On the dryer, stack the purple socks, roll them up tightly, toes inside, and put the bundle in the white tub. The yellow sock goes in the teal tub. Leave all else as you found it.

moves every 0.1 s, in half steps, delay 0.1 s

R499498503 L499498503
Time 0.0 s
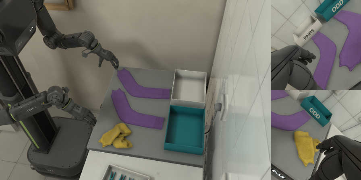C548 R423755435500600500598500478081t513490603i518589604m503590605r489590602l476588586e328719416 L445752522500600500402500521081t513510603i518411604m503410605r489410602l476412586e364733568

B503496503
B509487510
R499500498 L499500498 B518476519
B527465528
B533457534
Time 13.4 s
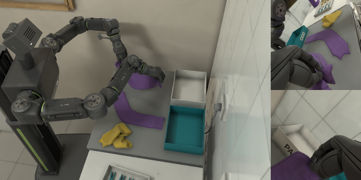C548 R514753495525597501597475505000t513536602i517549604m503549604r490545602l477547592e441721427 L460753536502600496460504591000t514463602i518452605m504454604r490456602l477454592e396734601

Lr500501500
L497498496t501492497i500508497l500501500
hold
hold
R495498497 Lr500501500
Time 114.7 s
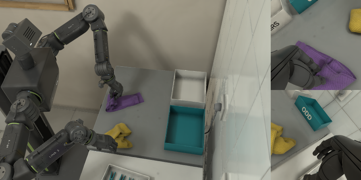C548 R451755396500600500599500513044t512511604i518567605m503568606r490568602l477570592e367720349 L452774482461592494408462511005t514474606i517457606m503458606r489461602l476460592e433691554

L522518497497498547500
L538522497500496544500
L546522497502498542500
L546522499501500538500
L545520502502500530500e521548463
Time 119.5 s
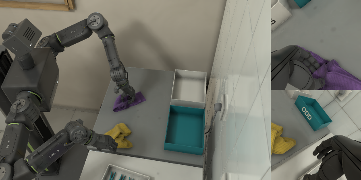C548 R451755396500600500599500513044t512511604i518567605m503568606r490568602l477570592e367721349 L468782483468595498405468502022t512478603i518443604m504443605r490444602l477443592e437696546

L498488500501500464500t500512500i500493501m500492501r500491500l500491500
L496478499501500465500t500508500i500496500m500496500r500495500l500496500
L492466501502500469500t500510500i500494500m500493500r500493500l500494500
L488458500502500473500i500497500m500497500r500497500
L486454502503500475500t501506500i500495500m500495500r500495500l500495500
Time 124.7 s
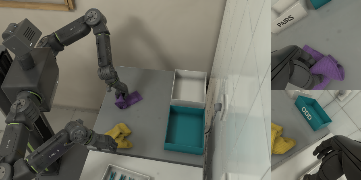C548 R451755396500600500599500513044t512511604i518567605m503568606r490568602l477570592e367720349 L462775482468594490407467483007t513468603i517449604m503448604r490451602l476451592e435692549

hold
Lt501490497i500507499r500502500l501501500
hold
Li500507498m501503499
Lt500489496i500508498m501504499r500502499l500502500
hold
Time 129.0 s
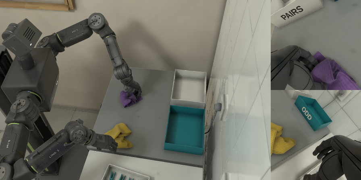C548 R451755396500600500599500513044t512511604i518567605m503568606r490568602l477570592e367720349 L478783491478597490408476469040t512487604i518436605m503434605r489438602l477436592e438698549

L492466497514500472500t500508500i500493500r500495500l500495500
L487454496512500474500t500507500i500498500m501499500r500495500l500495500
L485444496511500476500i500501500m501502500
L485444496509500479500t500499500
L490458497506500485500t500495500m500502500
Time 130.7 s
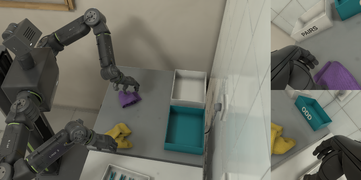C548 R451755396500600500599500513044t512511604i518567605m503568606r490568602l477570592e367720349 L476771490500600500405500468047t513490604i518431605m504431605r489432602l477429592e435689546

R511532563502498498500 L488506502t500505500i500495500m500495500r500494500l500496499
R512536567502498498500 L488508502500498498500t500502500i500498500m500498500r500498500l501499500
R514536569501498496500 L486508502500498498500t500506500i500494500m500495500r500494500l501496499
R512536569 L486508500500498498500t500502500i500499500m500499500r500499500l501500500
R512536569499498496500 L484508500502498498500t500506500i500494500m500493500r500493500l500495498e500498488
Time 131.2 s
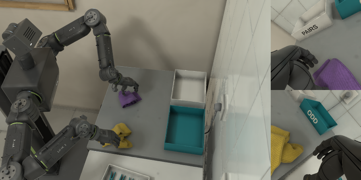C548 R453761407501600500599499515044t512511604i518567605m503568606r490568602l477570592e376720349 L475772490501600500406501467056t512495604i518427605m503427605r489426602l477424591e435690545

R512536569e569502516 L486508500502498498500t500501500i500499500m500498500r500499500l500498499
R512536567502496498500e572502520 L486506502502498498500t500506500i500493500m500493500r500494500l499494498
R511534565e568502523 L486506502500496498500t500502500i500499500m500499500r500499500l500499500
R510536557502498498500e560506522 L486508502t500507500i500494500m500494500r500494500l500495498
R507536548499498496500 L486508502500498498500t500502500i500499500m500499500r500498500l500499499
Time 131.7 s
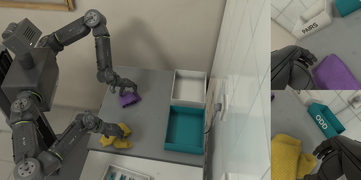C548 R457770422503600501599497517044t512511604i518567605m503568606r490568602l477570592e393721354 L472774489503600501406503465069t512501604i518420605m503420605r489420602l477419589e436689543

R505536532 L488508502502498498500t500506500i500494500m500493500r500493500l500495497
R501536520 L486510500502498498500t500502500i500498500m500498500r501498500l500498499
R499538510 L488518500502498498500t501506499i500494499m500493500r501493500l500495497
R499538504 L490530501
R498538502 L494544503
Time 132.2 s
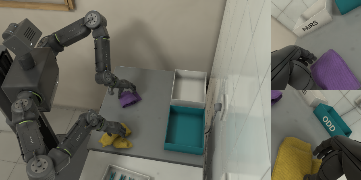C548 R458778427504600501598496517044t512511604i518567605m503568606r490568602l477570592e398724356 L469777489504600502407505464081t513508604i518413605m503413605r490412603l477414587e437691541

R498534502t500501500m500499500r500498500l500498500 L496552503t500499501i500502501m500501500r500502500l500502501
R498524502t501506500i500497500m500498500r500494500l500494500 L498540502i500502501l500502502
R498512502t501512499i500494499m500496499r500494500l500494500 L498522502500500498500l500503502
Rt501516498i500491499m500495499r500495500l500495500 Lt500497501i500501501r500505500l500503502
Rt501514497i500492499m500495499r500496500l500496500 Lt500491502i500505501m500503500r500506500l500504502
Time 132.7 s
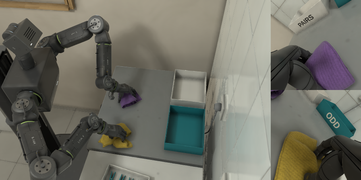C548 R458783427504600501598496517037t513516604i518565605m503566605r490564602l477565592e398726356 L469785489504600502407505464081t513509604i518413605m503412605r490413603l477415587e439696540

Rt501511497i500493499m500494499r500495500l500495500 Lt500485503i500508502m500505500
Ri500494499m500495499r500494500l500495500 Lt500483503i500509502m500506501r500503500
Rt500501500i500497500m500497500l500496500 Lt500485502r500502500l500501501
R498500502t499500501i500498500m500498500r500496500l500497500 L498500502500500498500i500505500m500503500
Rm500498500l500497500
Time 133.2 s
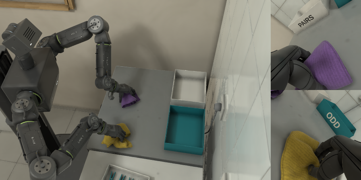C548 R458783427505600501598495517015t514530602i518555604m503558604r490556602l477558592e398726357 L469784489505600502407505464065t513498606i518422607m503418606r490419603l477419589e439696540

Rt500502500i500498500m500497500r500498500l500497500 Lt500491501r499502500l500501500
Rt500505499i500496499m500497500r500498500 L500502502502498498500t501491500i500502500m500501500l500501500
Rt500505499i500496499m500497500r500498500l500498500 Lm500502500r500502500
Rt500506498i500495499m500497500r500497500l500498500 L500502502502500498500
Rt500505499l500498500 Li500502500r500501500
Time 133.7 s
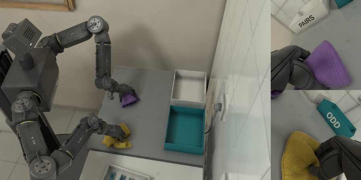C548 R458783427504600501598495517010t513532602i518553604m503555604r490553602l477555592e398726357 L469784489505600502407506463059t512494607i518425607m503420606r489421602l477423591e439696539

Rt501505499i499496500m500498500r500498500l500498500 Lt501493499i500502500m500501500r500502500l499498500
Rt501505499i499496500m500498500r500498500l500498500 Li500502500m500501500
Rm500498500r500498500l500498500 L499502504502500498500t500493499i500502500m500502500r500502500l500499500
Rt501505499i500495499m500497500r500497500l500497500 Lt500493499i500504499m500503500r500503500l500502501
Rt501505498i500494498 Lt500492499i500505499m500504500r500504500l500504501
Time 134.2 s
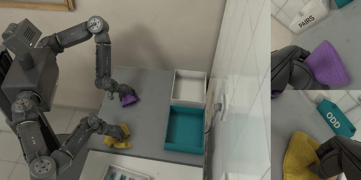C548 R458783427504600501598495517003t513536601i517551605m503552604r490550603l477551592e398726357 L469784489506600503407506463053t513490606i518427607m503422606r490424602l477422591e439696539

Rt501506498m500497499r500497500l500498500 Lt500491498i500506499m500506499r500506500l500506501
Ri500494498l500498500 L500500502500500498500t501489498i500508499m500509499r500508500l500508500
Lt501489497i500510498m500510499r500510500l500509500
Ri500494498 L498498500499500496500t500490498i500509499m500509500r500509500l500508500
Rt500506498m500499500 Lt500492498i500508499m500508500r500508500l500507500e499496492
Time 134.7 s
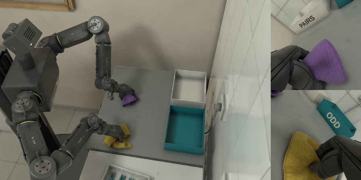C548 R458783427504600501598496517000t514536602i518550604m503549604r490547603l476548592e398726357 L469785490507600503407507463032t514478603i518436605m503432605r490433603l477432592e439696539

Lt500493499i500507500m500506500r500506500l500506500
R498494502r500499500 L498496502t500493498i500507499m500505499r500505500l500505500
R498474502t500506498i499493498m500498500 L498480502i500507499m500504499r500505500l500504500
R500448502l500499500 L498462502t501493499m500504500l500504500
R505420503 L501444506t501493499i499506499r500503500
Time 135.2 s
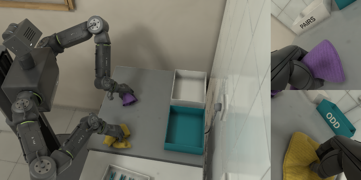C548 R458782427504600501598496517000t514537602i517550605m503548604r490546603l476548592e398725356 L469783489508600503407509463017t513472602i518443605m503441604r490444603l477442592e438694539

R509402505t501507498i500493498r500499500 L504434512i499506499m500503500r500503500l500503500e475446512
R513390506t501507497 L509426519t501492498i499507499m500503500r500503500l500503500e465432511
R517382508l501499500 L512420525t501491497i500508498m500503499r500503500e462432518
R520378509t501508497i500492498m500498500r500499500 L514416528m500503499l500502500e462444532
R520376509 L516414530i500508498r500502499e463454540
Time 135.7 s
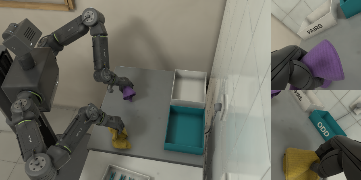C548 R460763428505600501598495517000t514537602i517549605m503547604r490545603l476547592e398719357 L471771492508600503407509463015t513472603i517445605m503444605r489447603l477446592e433684542

R522376511e518440516 L517414532
R520382509t500509497i499492497m500498499r500499500l500499500e515430520 L516418530m500502500
R513414506500500500500i499491497r500498500e508442515 L509442523r500501500
R505452505l500499500 L504468512t501491497
Rl500499500 Lt501490497l500501500
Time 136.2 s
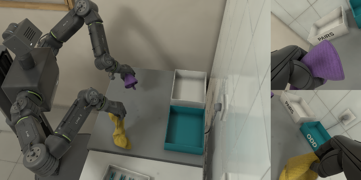C548 R465739429504600501598496517000t513537603i517549605m503546604r490544603l477545592e401707360 L474754497508600503407509463014t513471603i518445605m503445604r489448602l476447592e425675550

Rt501510496m501498499 Lm500502499
Li500508498
Lr500502500
hold
Lm500502500
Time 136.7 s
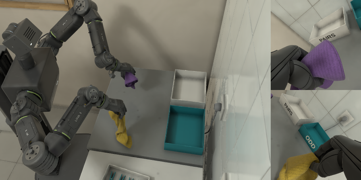C548 R465737429504600501598496517000t514537603i517549606m504546604r490542603l477544592e402705360 L475753498508600503407509463014t513471603i518445605m503446604r489449602l476448592e425675551

hold
hold
hold
hold
Lm500502499
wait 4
B500504495
B502516481
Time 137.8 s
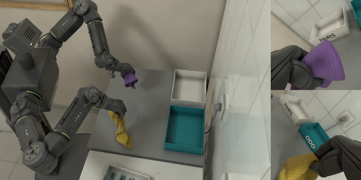C548 R465737429504600501598496517000t514537603i517549606m504546604r490542603l477544592e401705360 L475753498508600503407509463014t513472603i518445605m503446604r489449603l476448592e425675551

B504531463
B505543448
B506549442
B506547445
B504537456
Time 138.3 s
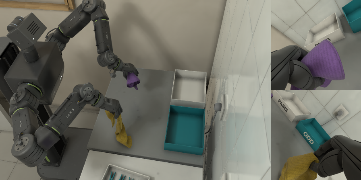C548 R460737431504600500600496503000t514537603i517549606m504546604r490542603l477544592e388705371 L479753497508600502403509477014t514472603i518446605m503446604r489449603l476448592e437675556

B502522473
hold
hold
hold
hold
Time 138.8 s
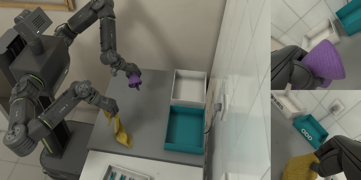C548 R456738431504600500600496494000t513537603i517549606m504546604r490542603l477544592e379705378 L481753495509600501401509485013t514471603i518446605m503446604r489450603l476448592e445675558

hold
hold
hold
hold
hold
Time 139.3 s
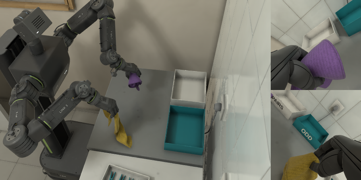C548 R457737431504600500600496494000t513537603i517549606m504546604r490542603l477544592e379705378 L481753496509600501401509485013t514471603i518446605m503446604r489450603l476448592e445675558

hold
hold
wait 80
R521468505500500489500e507478508 L533498507500506494500
R545436506498500477500e513466512 L566498509499512487500
R563412508497500469500 L595498512499516481500
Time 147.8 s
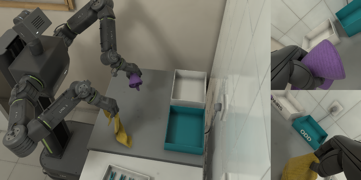C548 R460734431509600500599491494000t513537603i517549606m504546604r490542603l477544592e380703379 L486753496511599501401511488013t514471603i518446605m503446604r489450603l476448592e446676559

R570404509498500467500 L604500513500518478500e523538521
R570404509498500467500 L606498514499518477500e529554531
R573408510500500466500 L606500512499518477500e534570538
R579418516498502467500 L606498514499518477500l500501500e535578540
R588430522498502467500 L607498516499518477500e529572531
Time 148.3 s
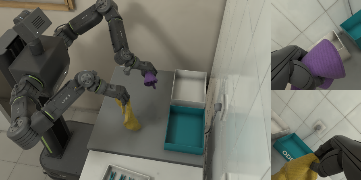C548 R474716432529596499595471495000t513537603i517549606m504546604r490542603l477544592e385698382 L506753497524597499403524499013t514471603i518446605m503446604r489450603l476448592e450683563

R597440529497502469500 L607498516499518477500e524564523
R600448532497502471500 L606500514499518477500e522564517
R602452535499502470500e574498546 L606500514499518475500
R597456533500502472500 L600500515499516477500
R570470524498502479500 L572498513500512483500
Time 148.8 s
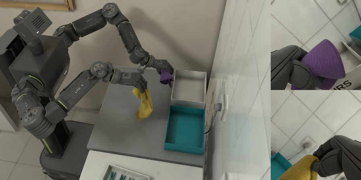C548 R497703439550587496586450494000t513537603i517549606m504547604r490542603l477544592e400694392 L531753500539592494409540512013t514471603i518446605m503446604r489450603l476449592e455698568

hold
R510494505500500494500
hold
hold
L500500500499500498500
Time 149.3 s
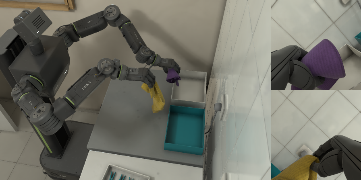C548 R502701440554584496584446494000t513537603i517549606m504547604r490542603l477544592e403694394 L535752500543590493411543515012t515471603i518446605m503446604r489450603l476449592e456700568

L500500500
hold
hold
hold
hold
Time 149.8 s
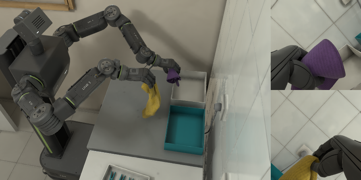C548 R502701440554584496584446494000t513537603i517549606m504547604r490542603l477544592e403694394 L536753500543590493411544515012t515471603i518446605m503446604r489450603l476449592e456700568

L495496498
R496498500
hold
hold
hold
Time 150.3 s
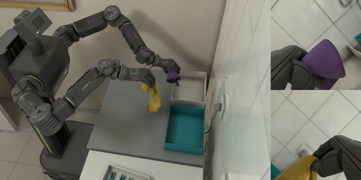C548 R502701440554584496584446494000t513537603i517549606m504547604r490542603l477544592e403694394 L535752500543590493411544515012t515471603i518446605m503446604r489450603l476449592e456700568

hold
hold
hold
hold
hold
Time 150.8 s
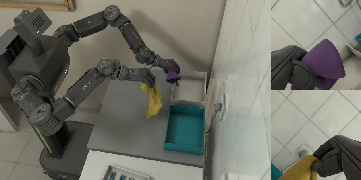C548 R502701440554584496584446494000t513537603i517549606m504547604r490542603l477544592e403694394 L535752500543590493411544515012t515471603i518446605m503446604r489450603l476449592e456700568

hold
hold
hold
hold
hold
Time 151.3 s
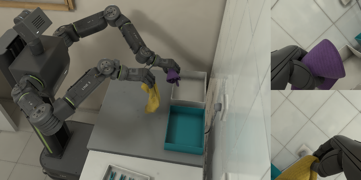C548 R502701440554584496584446494000t513537603i517549606m504547604r490542603l477544592e403694394 L535752500543590493411544515012t515471603i518446605m503446604r489450603l476449592e456700568

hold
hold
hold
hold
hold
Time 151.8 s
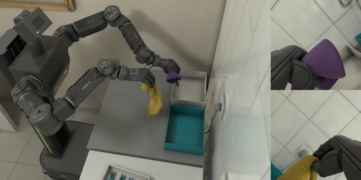C548 R502701440554584496584446494000t513537603i517549606m504547604r490542603l477544592e403694394 L535752500543590493411544515012t515471603i518446605m503446604r489450603l476449592e456700568

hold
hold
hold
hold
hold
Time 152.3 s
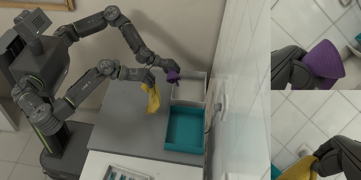C548 R502701440554584496584446494000t513537603i517549606m504547604r490542603l477544592e403694394 L535752500543590493411544515012t515471603i518446605m503446604r489450603l476449592e456700568

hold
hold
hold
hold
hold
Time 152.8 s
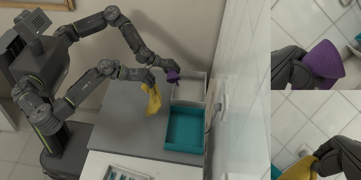C548 R502701440554584496584446494000t513537603i517549606m504547604r490542603l477544592e403694394 L535752500543590493411544515012t515471603i518446605m503446604r489450603l476449592e456700568

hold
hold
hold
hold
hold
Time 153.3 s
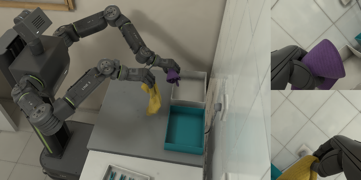C548 R502701440554584496584446494000t513537603i517549606m504547604r490542603l477544592e403694394 L535752500543590493411544515012t515471603i518446605m503446604r489450603l476449592e456700568

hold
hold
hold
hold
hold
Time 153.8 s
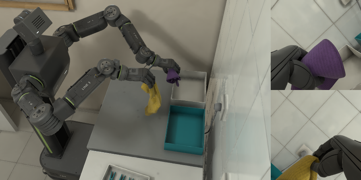C548 R502701440554584496584446494000t513537603i517549606m504547604r490542603l477544592e403694394 L535752500543590493411544515012t515471603i518446605m503446604r489450603l476449592e456700568

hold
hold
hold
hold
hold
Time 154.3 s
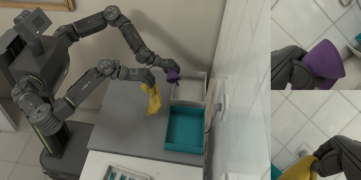C548 R502701440554584496584446494000t513537603i517549606m504547604r490542603l477544592e403694394 L535752500543590493411544515012t515471603i518446605m503446604r489450603l476449592e456700568

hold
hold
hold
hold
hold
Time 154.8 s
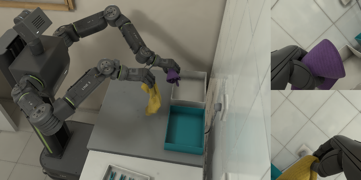C548 R502701440554584496584446494000t513537603i517549606m504547604r490542603l477544592e403694394 L535752500543590493411544515012t515471603i518446605m503446604r489450603l476449592e456700568

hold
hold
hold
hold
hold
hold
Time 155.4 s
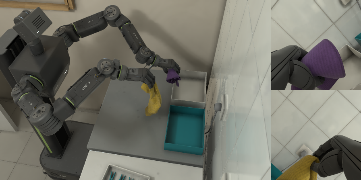C548 R502701440554584496584446494000t513537603i517549606m504547604r490542603l477544592e403694394 L535752500543590493411544515012t515471603i518446605m503446604r489450603l476449592e456700568

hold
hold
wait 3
R527484487499500492500 L524504495499500498500
R558472473499500486500 L549510489499500496500
R582464462498500479500 L570516486500500494500
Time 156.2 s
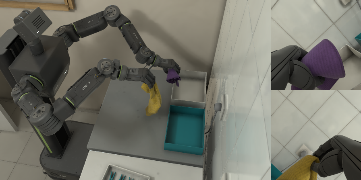C548 R503701440555583496583445494000t513537603i517549606m504547604r490542603l477544592e403695394 L536752500544590493411544515012t515471603i518446605m503446604r489450603l476449592e456700568

R591466458498500479500e538508530 L575520484499500492500
R594474459498500479500e542508537 L575520484499500492500
R597482462499500481500e548512546 L571522485499500492500
R599494463498500484500e556518555 L566530487499500492500
R601502463498500484500e561522564 L558540488
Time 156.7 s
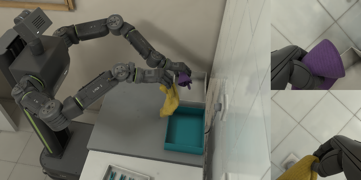C548 R522695432565576496575435494000t513537603i517549606m504547604r490542603l477544592e411696400 L552757496547588492413547514012t514471603i518446605m503446604r489450603l476449592e460708556

R600510465499502486500e564522576 L546548491
R595516467499502487500 L531552492
R572530474500502494500 L517554495
R547546484499500498500 L506554500
R524564491500500504500 L501552502
